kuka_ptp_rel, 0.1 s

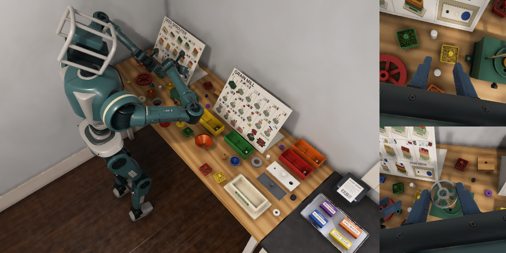R joints 74 28 -75 111 -138 76 57, 530 -14 262, 65 28 -71, 39 -92 -1, 46. L joints 99 42 -122 117 -132 60 91, 490 170 144, 52 -1 -85, -2 -100 0, 39. Torso joints 493. Base. Camera -225 -1018 1371, 38 47 -79, 78 -63 0

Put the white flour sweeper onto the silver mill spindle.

R: PTP_REL {A1 -0.56, A2 0.09, A3 -0.31, A4 -0.08, A5 -0.66, A6 -0.46, A7 0.10}
R: GRIP(36.5)
